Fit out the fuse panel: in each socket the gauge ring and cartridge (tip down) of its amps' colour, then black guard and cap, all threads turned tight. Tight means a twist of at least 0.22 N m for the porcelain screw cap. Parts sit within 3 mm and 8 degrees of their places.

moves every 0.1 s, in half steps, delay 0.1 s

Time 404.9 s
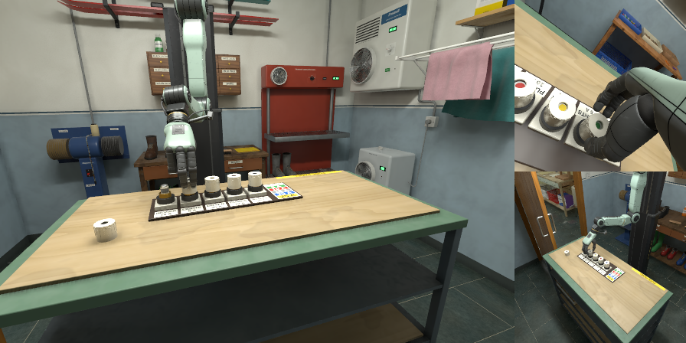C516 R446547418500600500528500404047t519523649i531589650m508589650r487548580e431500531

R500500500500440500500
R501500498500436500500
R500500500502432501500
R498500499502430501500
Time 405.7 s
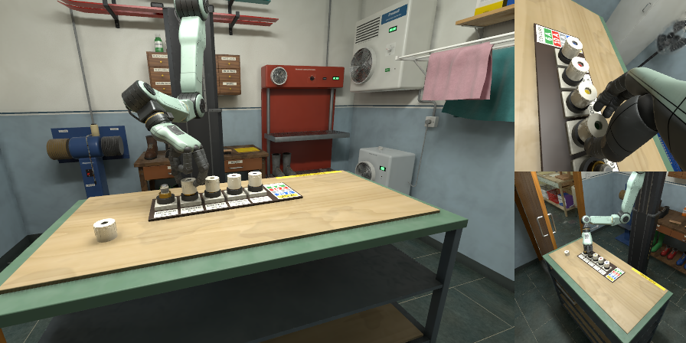C516 R446547417500600499595500469047t519523649i531589650m508589650r487548580e427496507

hold
hold
hold
R500500500500502500500t500501500i500499500m500499500
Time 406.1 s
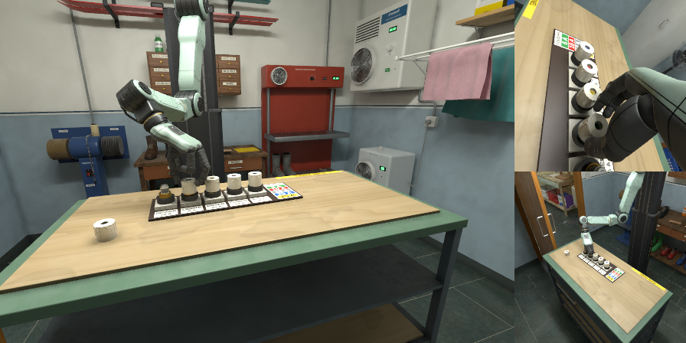C516 R446547417500600500598500481047t519523649i531589650m508589650r487548580e427495503

R500500500500504500500t500505500i500495500m500496500
R500500500500504500500m500495500
R500500500500504500500t500505500i500494500m500495500
R502500501500504500500t500499500i500494500m500495500
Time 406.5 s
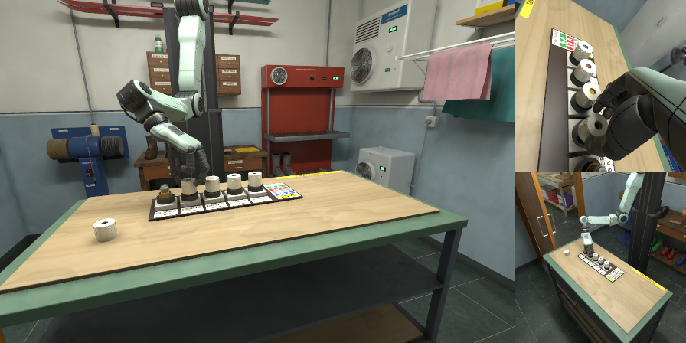C516 R446547417500600500598500479040t519526649i531585650m508585650r487548580e427495504

R502502501500506500500i500494500m500495500
R502502501500512500500i500494500m500495500
R499500502500522500500t500502500i499499500m501500500
R497500501500542500500t501510499i499497499m500498499r500500499
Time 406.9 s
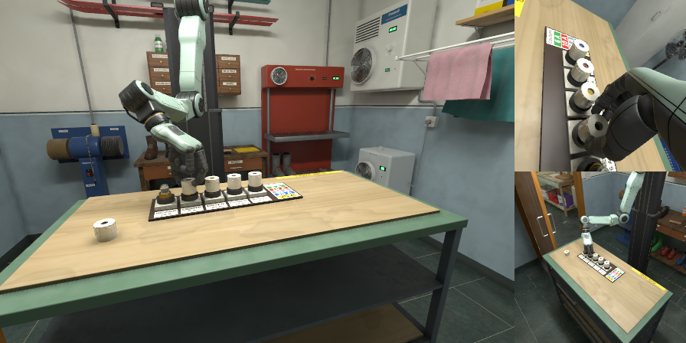C516 R446547417500600500596500471037t519524649i531579650m508580650r487548580e427496505

R497500501500560500500t502518497i499494498m500495498r500500496
R499500502500568500500t503521495i499490497m499491497
R502500501499570502500t502519495i498489497r500500496
R502500501499566502500t503519495i498488497m500489496r500500497
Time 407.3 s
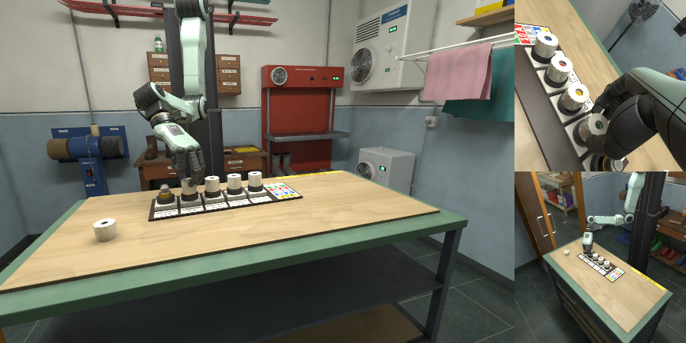C516 R446547418500600501573500432033t519528649i532580650m508581650r487549576e429499517

R502500501497562501500r500500497
R500500500498560499500t503519496r500500497
R499500502500558500500r500501497
R501500503499556502500
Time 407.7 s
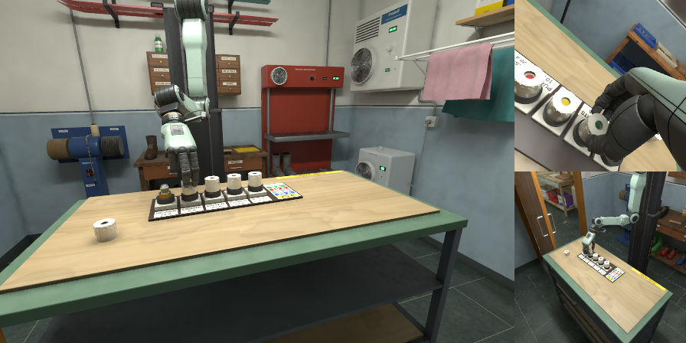C516 R446547417501600500534500406033t519528648i531580650m508581650r487549572e431500529

R501500503499554502500r500501497
R501500503500552500500
R501500503500552500500
R501500503502554501500r500502498
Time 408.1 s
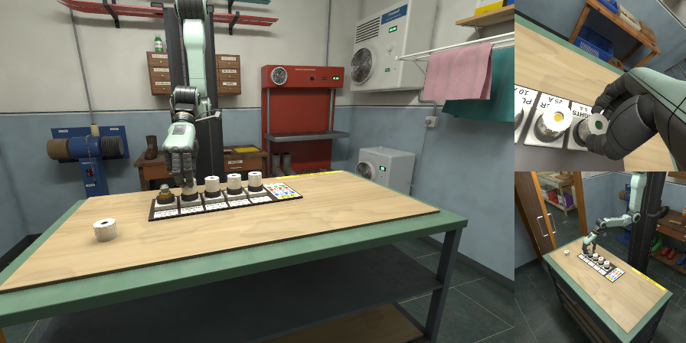C516 R446547417501600500493500400033t519528649i531580650m508581650r487550569e431500533

R502500501502556501500
R502500501502560501500
R502500504502564501500
R502500504502566501500
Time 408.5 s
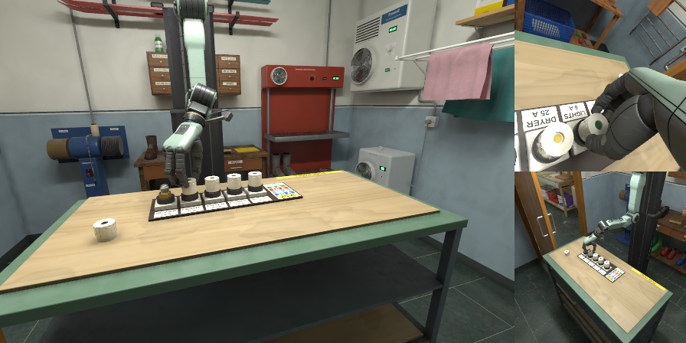C516 R446547417501600500451500413033t519528649i532580650m508581650r487552567e432500529

R503500502502568501500
R503500502502568501500
R503500502502568501500
R503500502502570501500
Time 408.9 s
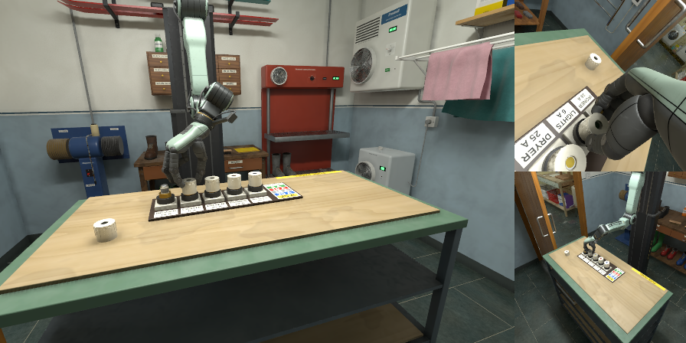C516 R446548417500600499414500449033t520529649i532580650m508581650r487552567e436499518

R503500502503568499500
R503500502503556499500
R503500502503542499500
R503498502503524499500
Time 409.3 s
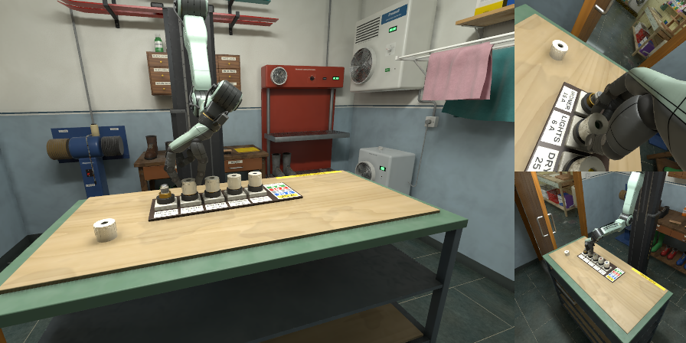C516 R446548417500600499400500492033t520529649i532580650m508581650r487552567e442495505

hold
hold
R502500501500500500500
hold
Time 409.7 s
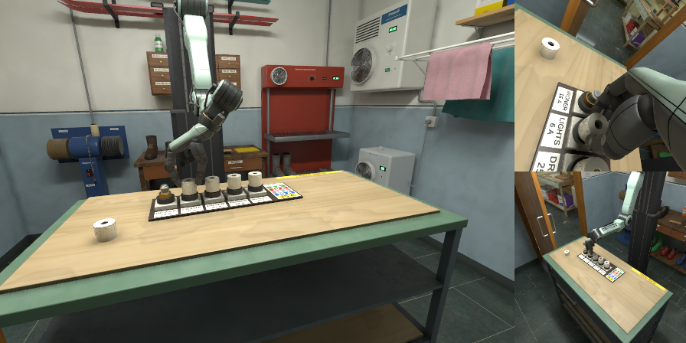C516 R446548417500600499400500499033t520528649i532580650m508581650r487552567e443494502

hold
hold
R502500501503498499500t500516496i498490497m499491497
R503500502503496499500t500507499i499496499m500496499
R503500502502496501500t500499500i500501500m501500500
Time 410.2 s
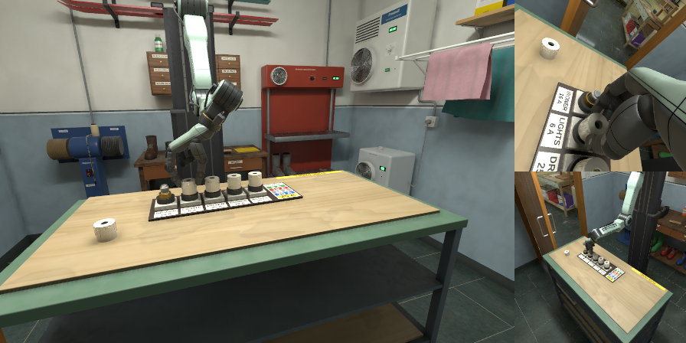C516 R445548417500600499400500499033t520528649i532580650m508581650r487552567e443494502

R503500502500494500500m501501500
R503500502500492500500m500501500
R503500499500484500500t500499500i499500500
R503500499500462500500t500497500i500501500m500502500
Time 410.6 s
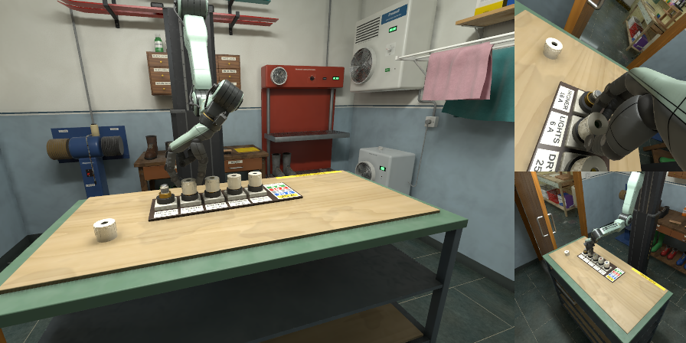C516 R446548418500600500400500494037t521527649i532583651m509583650r487552567e443495503

R502500501501442498500t500494500i500506499m500506499r500499502
R500500500500434500500t499496500i499508499m500507499r500498506
R500500500498432499500t499499500i499506499m500506499
R499500502498430499500t499500500i499501500m500502500r500499507
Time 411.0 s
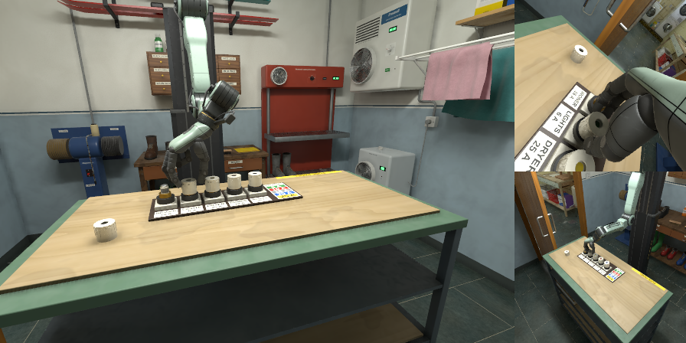C516 R446548417500600500410500457046t520523649i531588650m508588649r487551570e439498513

R500500500498432499500m500499501r500499506
R500500500500434500500r500499506
R497500501500434500500i500499500
R497500501498438499500
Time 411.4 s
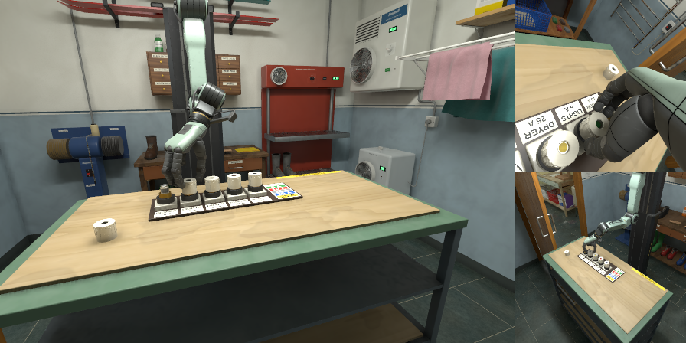C516 R446547418500600501444501417048t520523649i531590650m508590650r487549578e433499526

R500500500498444499500
R500502500498446499500
R498502499498448499500
R498500499500448500500
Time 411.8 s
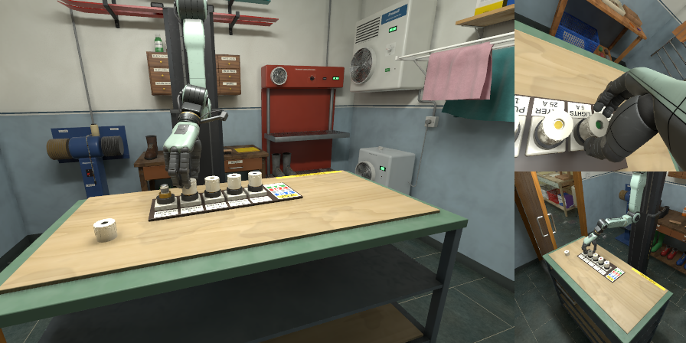C516 R446548418500600500486500401047t520523649i531589650m508589650r487549580e431500532

R500500500500448500500
R499500502501448498500
R499500502501446498500
R498500499500444500500
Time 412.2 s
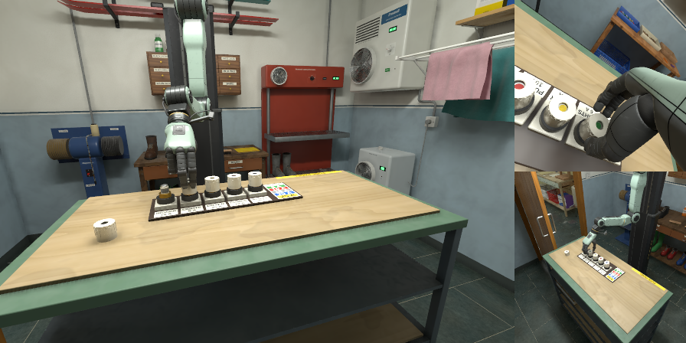C516 R446548418500600500526500403047t520523649i531589650m508589650r487549580e431500531

R498500499500440500500
R500500500500436500500
R500500500500434500500
R498500499503432499500
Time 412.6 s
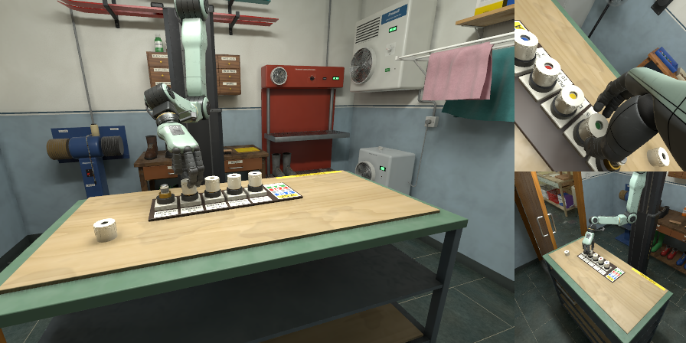C516 R446547418500600499567500425047t520523649i531589650m508589650r487549580e430499522

R498500499503432499500
R500500500502432501500
R500502500502432501500
R500500500502442501500
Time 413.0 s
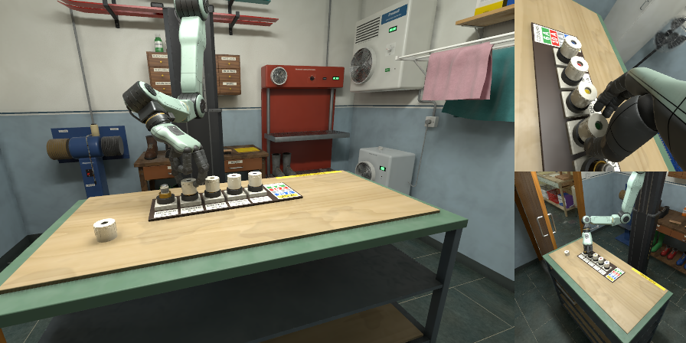C516 R446547418500600499595500469047t520523649i531589650m508589650r487549580e427497507

R500500500502456501500
R502500501502474501500
hold
hold
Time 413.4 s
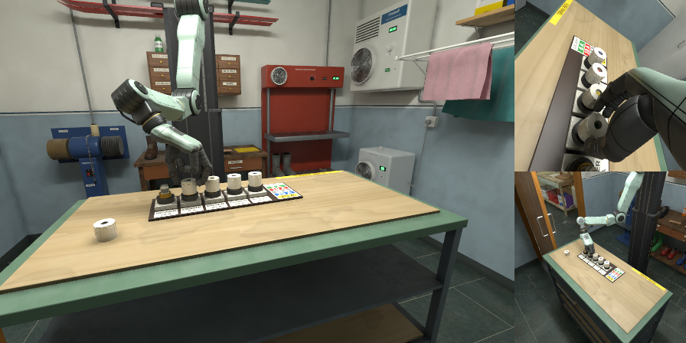C516 R446548417500600500600500502047t520523649i530588650m508589650r487549580e426493497

R499500502500502500500t500501500i501500500m500498500
R500500500500504500500t500505500i501496500m500495500
R500500500500504500500i500496500m500495500
R500500500500504500500t500505500i500496500m500495500
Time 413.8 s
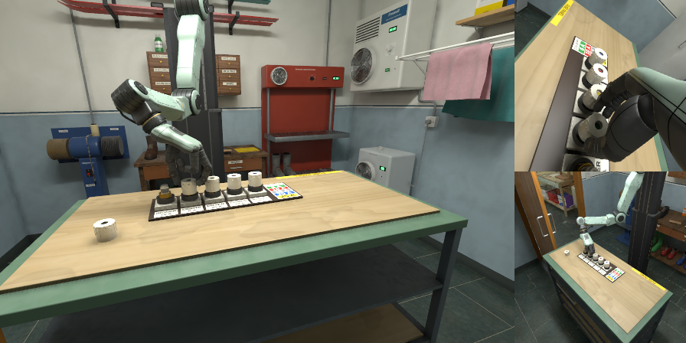C516 R446548418500600500600500501044t520524649i531587650m508587650r487549580e426493497

R500500500500504500500t500499500i500496500m500495500
R502500501500506500500i500496500m500495500
R502500501500514500500i500496501m500499500
R500500500500524500500t500508499i499499500m500497499
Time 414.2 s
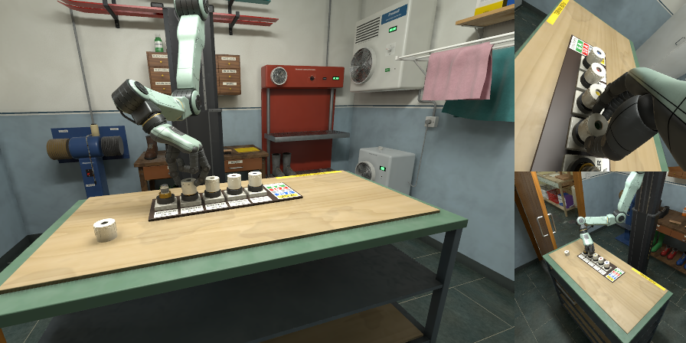C516 R446547418500600500600500498038t519525649i531582650m508582650r487549580e426494498

R500500500500542500500t502521496i499495498m499492497r500500497
R500500500500562500500t503531492i498489496m499486495r500500496
R500500500500570500500t503532490i499487496m499485494
R502500501497572501500t503532490i498486496m499483493r500500497
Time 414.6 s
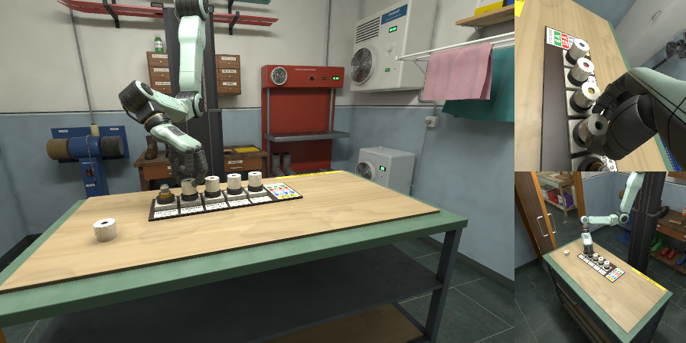C516 R446548418500600501594500466033t520528649i530580649m508581650r487549577e427497507

R502500501497572501500r500500497
R500500500500570500500i498486496r500500497
R500500500500564500500r500501497
R500500500499562502500r500501497
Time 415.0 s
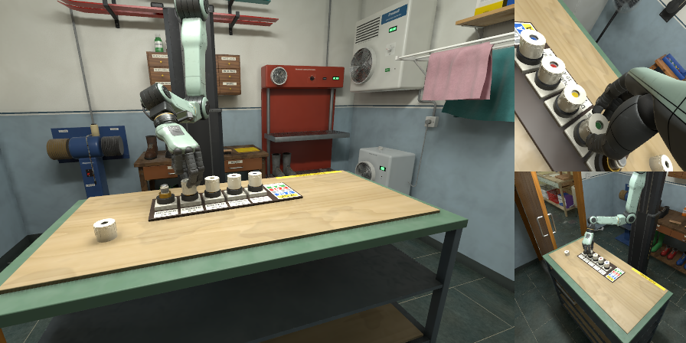C516 R446548418500600501563500422032t519529648i530580649m507581650r487549573e430499523

R500500500499558502500
R500500500499554502500r500501497
R500500500499552502500
R500500500499552502500
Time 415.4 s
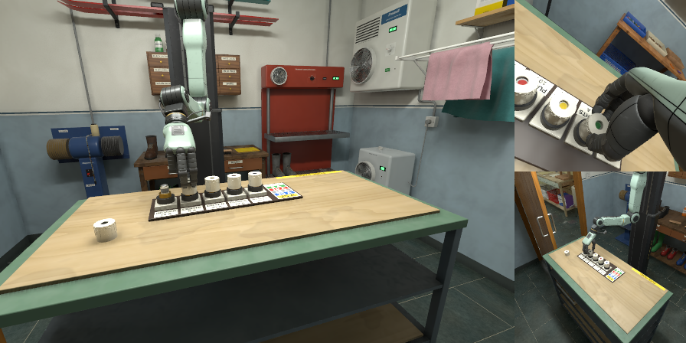C516 R446548417500600501523500403032t519529648i531580649m507581650r487550570e431500531

R501500503500554500500r500501498
R501500503500554500500
R501500503500554500500
R501500503500556500500
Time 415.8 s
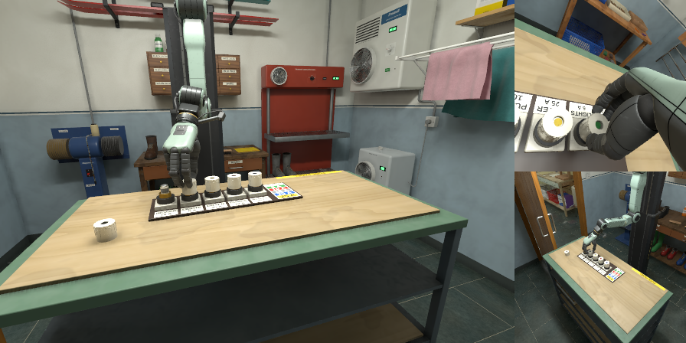C516 R446548417500600500482500402032t519529648i531580649m507581650r487551567e431500532

R501500503502552501500
R502500501502542501500
R501500503502536501500
R501498503502536501500
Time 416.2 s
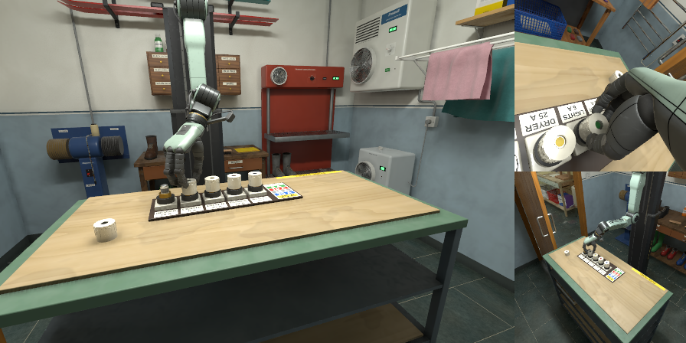C516 R446548417500600499447499415032t519530648i531580650m507582650r487551567e432500527

R501500503502538501500
R501500503501536498500
R501500503501526498500
hold
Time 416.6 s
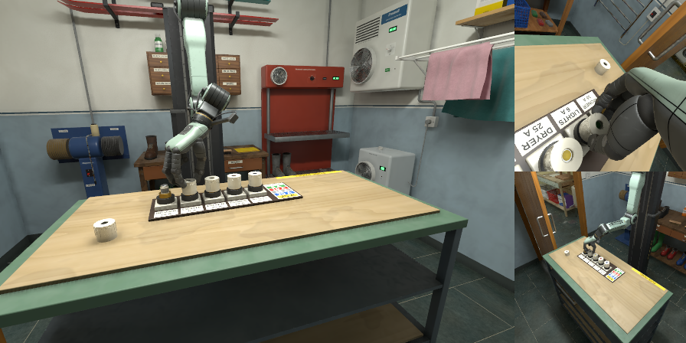C516 R446548417500600499426499433032t516530648i531580649m507582650r487551567e435499522

hold
R498498503502514501500t509529491i497486496m500481493
R498500503502530501500
R501500503503536499500
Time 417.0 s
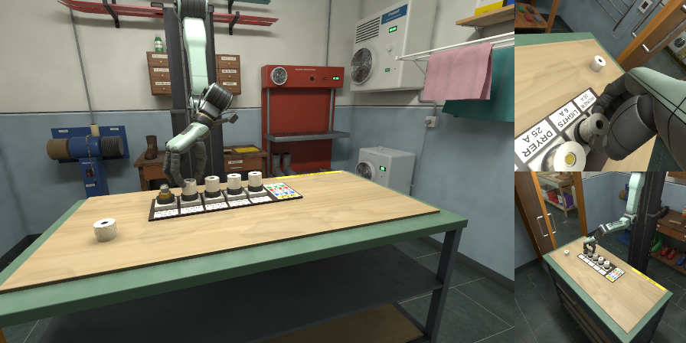C516 R446548417500600499420499440031t515530648i531580649m507582650r487551567e436499519

R500498504503532499500t510530491i497486496
R500498504503520499500
Rt514530491
hold
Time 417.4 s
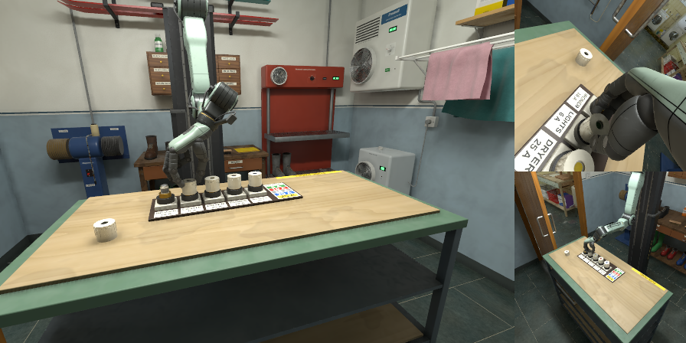C516 R446548417500600499410499457031t513530648i531579649m508582650r487551567e439498514

hold
R499498502500500500500
Rt515530491i497485495
R501498503
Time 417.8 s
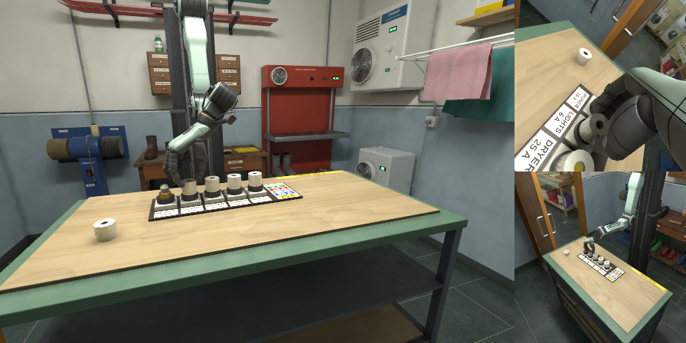C516 R446548417500600499410499457031t514530648i531579649m508582650r487551567e439498514

hold
R500500500500500500500
Rt515531490
hold
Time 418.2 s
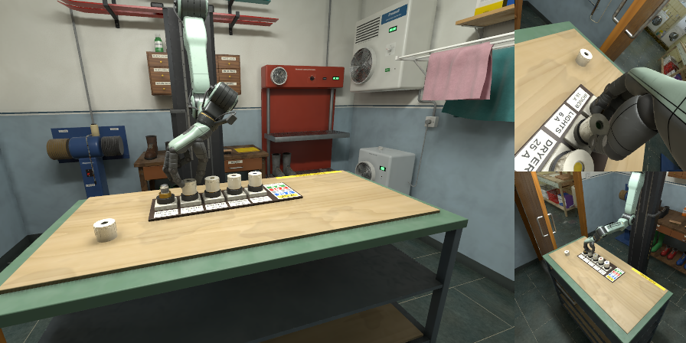C516 R446548417499600499410499456031t515530648i532578649m508582650r487551567e438498514

hold
Rt516531490
Rt508516497i498493498m500490497
R501500503501504498500t499500500i500500501m500499500
R500500504503506499500t499500500i500501500m500501500
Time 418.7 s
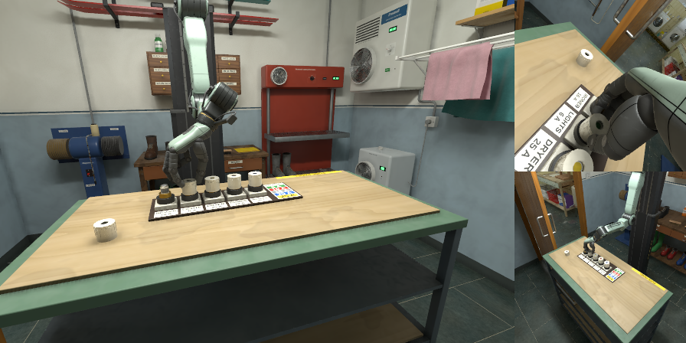C516 R446548417500600499411499455032t517529648i532579649m508582650r487551567e438498514

R500500504503508499500t499500500
Rt500500499i500500499m500500499
R501500503500500500500t500499500i499500500
R500500504500496500500t501495500i499504500m500504500r500500501
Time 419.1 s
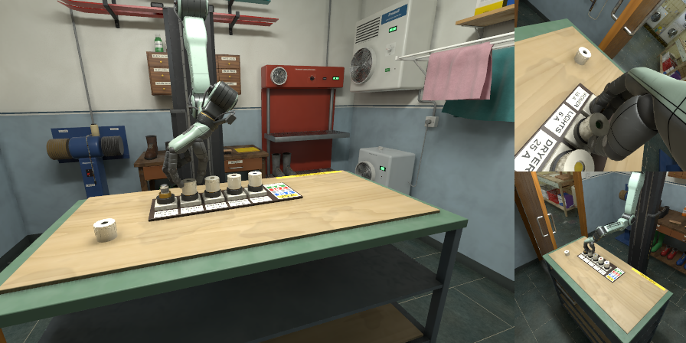C516 R446548417500600500409500458036t515528648i533581650m508584650r487551567e439497513

R500500504500496500500t503493500i499509500m500508499r500498506
R499492502t503491500i499514499m500511499r500497508
R498478496i499511500m500506500r500497508
R490470485500496500500t502497500i499504500r500499506
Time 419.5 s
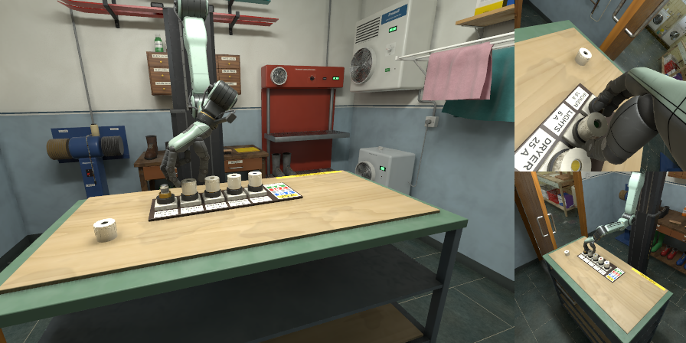C516 R446546418500600500410500456054t518520648i531593649m508594649r487549574e438498514

R478472471502490501500r500500504
R468480460500478500500i500498501r500501503
R464492454500460500500
R465500457500448500500i500499500r500500501
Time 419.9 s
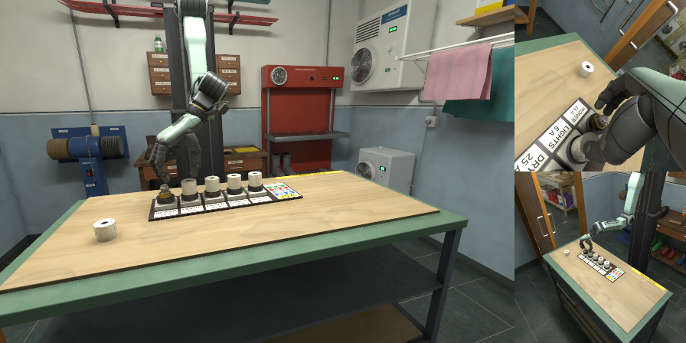C516 R441541410500600500417500445057t519518648i531595650m508594650r487549579e438497512

R468500460498444499500
R468500463497442501500
R470500464497444501500
R472500465498444499500
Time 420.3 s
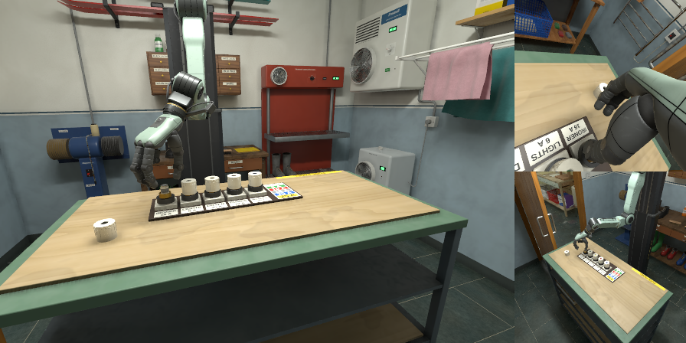C516 R433541402500600501447501415057t519518648i531594650m508594650r487548580e434498513

R472500465498446499500
R470500464497446501500
R472500465498446499500
R472502465500448500500
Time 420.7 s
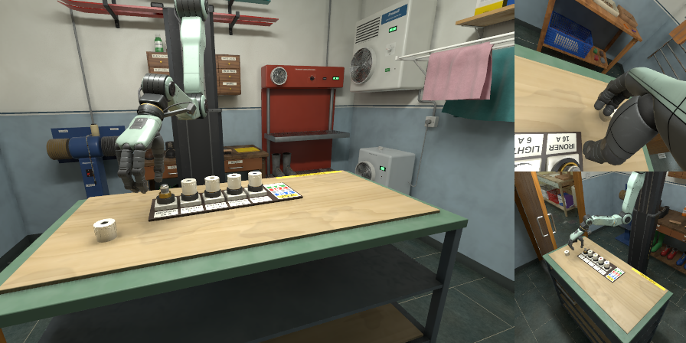C516 R427541394500600500487500401057t519518648i531594650m508594650r487548580e430497510

R471500462498448499500
R472500465498446499500
R472500465500444500500
R471500462500444500500
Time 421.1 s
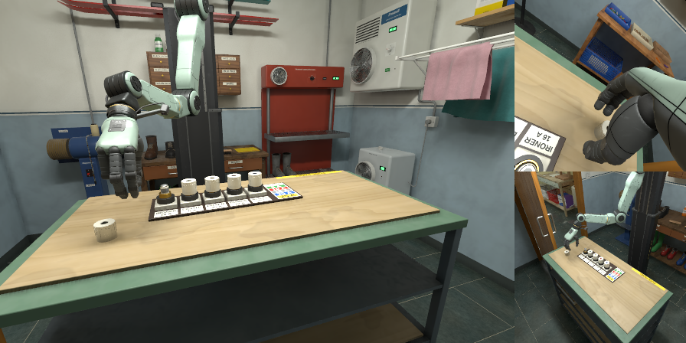C516 R421541386500600500528500404057t519518648i531594650m508594650r487548580e425494499

R469502461498446499500
R469508461500450500500
R470520464500464500500
R473528466500476500500
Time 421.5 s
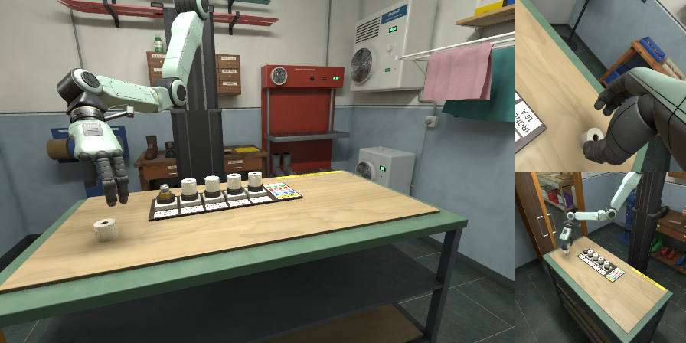C516 R414543377500600500563500422057t519518648i531594650m508594650r487548580e416485482

R481532477500486500500
R490528489
R497520501
hold
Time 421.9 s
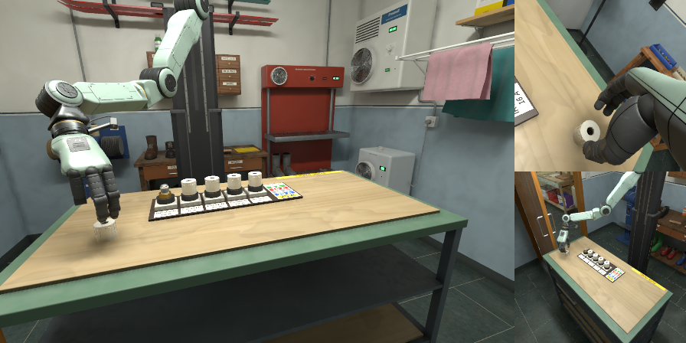C516 R411550373500600501569500428057t519518648i531594650m508594650r487548580e411477471

R500500500
hold
hold
hold
R500510500t500502500i500498500m500497499
